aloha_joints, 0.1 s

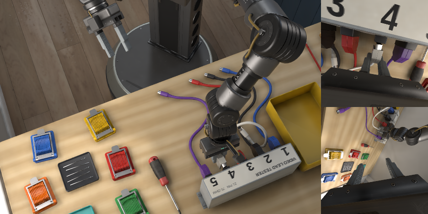R joints 126 8 -107 125 -31 -22 -157, 434 121 326, 37 70 -61, -24 70 67, 64. L joints -57 136 13 104 -36 5 12, 484 494 58, 8 10 -99, 79 -61 0, 19. Torso joints 611. Camera 974 600 1417, -37 -23 -90, -50 86 -2
[-0.998, 2.373, 0.228, 1.814, -0.628, 0.079, 0.204, 0.18, 2.198, 0.136, -1.863, 2.183, -0.543, -0.376, -2.738, 0.58, 0.611]

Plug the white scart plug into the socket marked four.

[-1.001, 2.372, 0.224, 1.796, -0.625, 0.085, 0.186, 0.00, 2.198, 0.135, -1.863, 2.182, -0.543, -0.375, -2.737, 0.58, 0.611]
